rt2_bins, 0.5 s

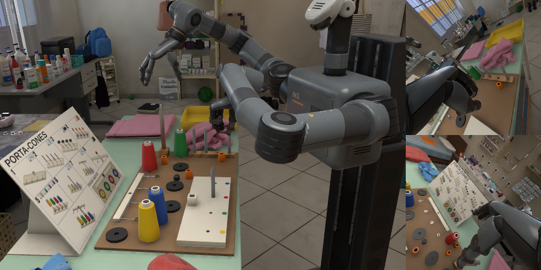R 496 -296 341, 0 0 -100, 100 0 0, 96, tips 17 -13 122, 29 106 123, 6 107 125, -18 107 121. L 322 -184 180, 2 -8 -100, -41 91 -8, 21, tips 16 -29 124, 25 -65 124, 6 -66 124, -13 -40 66. Camera 749 888 623, -29 -88 -37, -95 32 -3

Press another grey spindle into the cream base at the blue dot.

0 128 128 128 128 128 128 0 128 128 128 128 128 128 128 128 128 128 128 128 83 52 118 131 127 98 198 128 129 128 128 128 128 128 128 128 128 128 128
